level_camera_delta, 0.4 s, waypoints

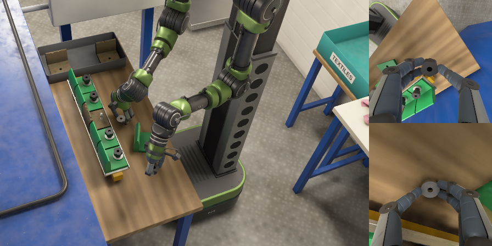R -99 1581 1235, 1 100 -1, 83 -1 -55, 30, tips 0 -25 145, 12 21 147, -12 22 147. L 47 1420 892, 1 100 0, -39 0 -92, 25, tips 0 21 145, 12 -20 146, -12 -21 146. Base. Camera 2438, 9 79 61, 99 -11 0

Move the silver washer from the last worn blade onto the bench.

R500500500500500500515t500492500i500510500m500510500 L500500500500500500485t500479492i500520493m500518493
